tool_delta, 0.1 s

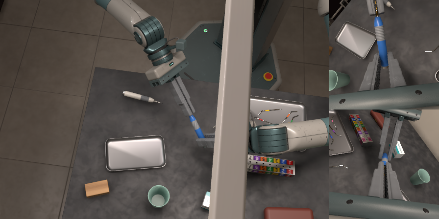R 125 1155 521, 47 57 -67, -64 -30 -71, 4. L 174 1210 450, -56 78 27, 69 26 68, 17. Camera 1326, 4 91 41, 100 -5 0

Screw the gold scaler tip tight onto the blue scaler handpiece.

R500499500499500501519 L500500499501500499484
